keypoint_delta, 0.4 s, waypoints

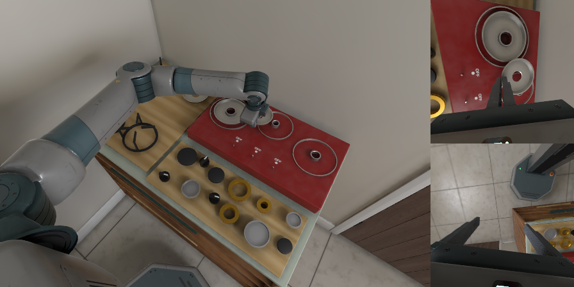R 267 531 -160, 0 100 -1, -64 0 77, 128. L 151 701 571, 14 95 28, 45 -31 83, 5. Base. Camera 827, 0 83 56, 100 0 0

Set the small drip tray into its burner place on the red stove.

R500500500 L562506486508501492509498502 B500500500
